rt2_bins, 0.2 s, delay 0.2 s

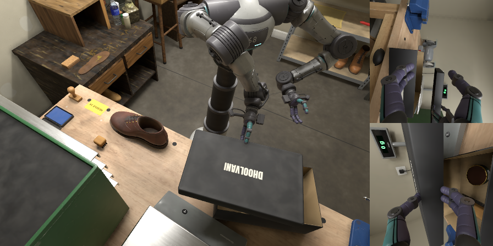R 412 -118 1107, 81 -48 -35, -30 18 -94, 26, tips 0 -19 95, 8 19 97, -8 19 97. L 342 146 1058, 99 -12 -5, 5 0 100, 50, tips 0 31 96, 8 -31 97, -8 -30 97. Camera 699 -391 1705, -55 15 -82, 26 97 1

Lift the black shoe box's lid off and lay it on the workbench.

0 114 95 120 126 126 117 218 128 128 128 128 128 128 128 128 128 128 128 128 128 128 128 99 128 128 128 128 128 128 128 128 128
